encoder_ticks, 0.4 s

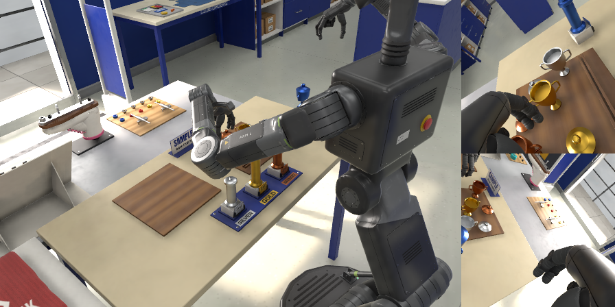R joints 74 57 -38 74 90 -92 -32, 520 -398 376, 1 0 -100, 71 71 0, 69, tips 15 5 124, 23 89 126, 7 88 126, -10 40 66, -21 39 60. L joints 53 36 -49 81 79 -69 -36, 531 155 141, -1 -1 -100, -41 91 -1, 70, tips 15 -4 124, 24 -89 125, 7 -90 125, -10 -40 66, -21 -39 60. Torso joints 390. Base. Camera -517 865 926, 67 -47 -58, -60 -80 -6
2888,2700,1611,2896,3073,1004,1689,69,15,5,124,23,89,126,7,88,126,-10,40,66,-21,39,60,2647,2452,1491,2968,2951,1258,1634,70,15,-4,124,24,-89,125,7,-90,125,-10,-40,66,-21,-39,60,390,0,0,2048

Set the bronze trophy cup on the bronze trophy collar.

2887,2701,1611,2898,3075,1004,1690,69,15,4,124,24,89,126,7,88,125,-10,40,66,-21,39,60,2743,2285,1485,2622,2931,1294,1500,70,15,-4,124,24,-89,125,7,-90,125,-10,-40,66,-21,-39,60,390,0,0,2048
